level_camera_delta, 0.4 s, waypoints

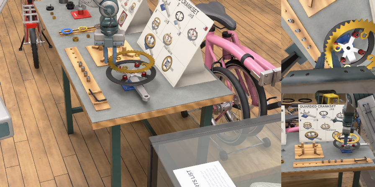R -106 876 1593, 1 100 0, 100 -1 -4, 20. Base. Camera 985, 1 54 84, 100 -1 0

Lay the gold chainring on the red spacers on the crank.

R500503497500500500480 B500500500
